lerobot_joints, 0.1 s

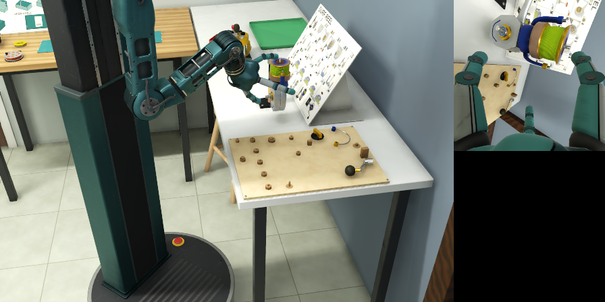R joints -62 -10 129 16 -96 19, 238 361 184, 40 78 -49, 56 21 80, 148, tips 0 -84 153, 73 42 153, -73 42 153. Torso joints 745. Base. Camera 910 -818 883, -48 66 -57, 82 57 -3
{"j1.pos": -61.5, "j2.pos": -9.7, "j3.pos": 128.7, "j4.pos": 15.8, "j5.pos": -95.8, "j6.pos": 18.8, "grip.pos": 100, "thumb_x.pos": 0.0, "thumb_y.pos": -84.3, "thumb_z.pos": 152.8, "index_x.pos": 73.0, "index_y.pos": 42.2, "index_z.pos": 152.7, "middle_x.pos": -73.5, "middle_y.pos": 42.4, "middle_z.pos": 152.9, "t1.pos": 744.7, "forward.pos": 0.0, "left.pos": 0.0, "turn_left.pos": 0.0}

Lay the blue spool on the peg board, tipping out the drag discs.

{"j1.pos": -64.4, "j2.pos": -9.9, "j3.pos": 128.7, "j4.pos": 12.2, "j5.pos": -95.6, "j6.pos": 10.5, "grip.pos": 100, "thumb_x.pos": 0.0, "thumb_y.pos": -84.1, "thumb_z.pos": 153.0, "index_x.pos": 72.7, "index_y.pos": 42.5, "index_z.pos": 152.8, "middle_x.pos": -73.2, "middle_y.pos": 42.2, "middle_z.pos": 153.1, "t1.pos": 744.7, "forward.pos": 0.0, "left.pos": 0.0, "turn_left.pos": 0.0}
